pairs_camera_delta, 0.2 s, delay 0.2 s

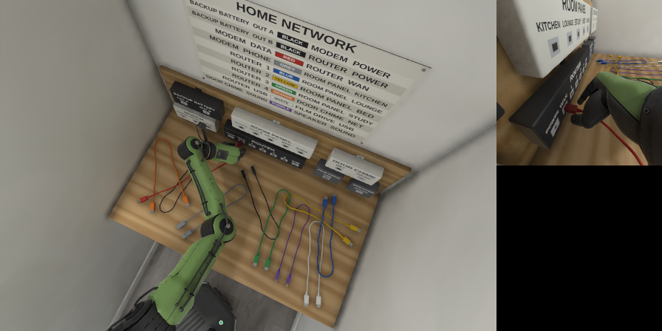R -42 -69 1277, 27 -21 94, 90 39 -18, 14, tips 15 28 124, 15 70 125, 6 44 75, -10 40 66. Base. Camera 2063, -1 -31 -95

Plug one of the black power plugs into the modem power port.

position x=-12 y=+13 z=-33 rotation rx=+6.5 ry=+5.4 rz=-7.2 grip=-2 thumb thumb_x=+0 thumb_y=-1 thumb_z=+0 index index_x=+0 index_y=-4 index_z=+0 middle middle_x=+0 middle_y=+0 middle_z=-1 ring ring_x=+0 ring_y=+0 ring_z=-1
